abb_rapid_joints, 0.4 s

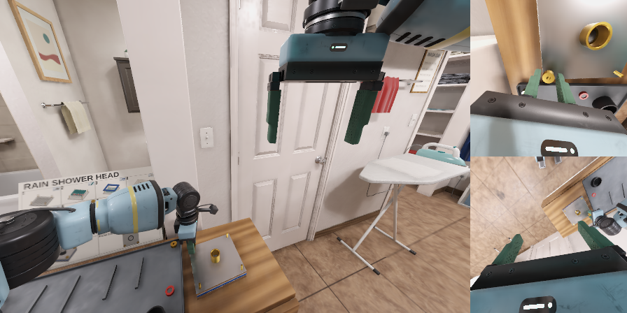R joints 155 21 -87 76 -52 115 -115, 419 -106 487, 0 0 -100, 0 100 0, 110. L joints 108 27 -97 77 89 -81 149, 578 168 47, 0 0 -100, -99 -17 0, 31. Torso joints 450. Base. Camera 181 3 543, 93 3 -36, 3 -100 0
T_ROB_R: MoveAbsJ [154.6,20.8,-87.1,76.1,-52.3,115.0,-115.0], vmax, fine, tool0;
T_ROB_R: g_MoveTo 110.0;
T_ROB_L: MoveAbsJ [108.3,27.4,-97.5,76.5,89.3,-80.8,149.2], vmax, fine, tool0;
T_ROB_L: g_MoveTo 30.8;
Set_torso [449.7];
Set_base [0.0,0.0,0.0];

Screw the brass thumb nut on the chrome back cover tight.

T_ROB_L: g_MoveTo 0.0;
